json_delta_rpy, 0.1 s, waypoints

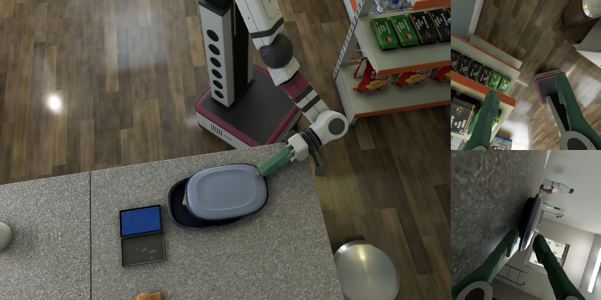R 376 -484 38, -36 -90 -23, -9 -21 97, 28. L 562 212 126, 0 0 -100, 0 -100 0, 100. Camera 539 -814 997, -27 30 -91, 80 60 -4

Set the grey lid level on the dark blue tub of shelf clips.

{"right": {"position": {"x": 5.7, "y": 8.7, "z": 9.1}, "rotation": {"roll": 0.2, "pitch": -0.2, "yaw": -0.3}}, "left": {"position": {"x": -0.1, "y": -0.3, "z": -0.5}}}
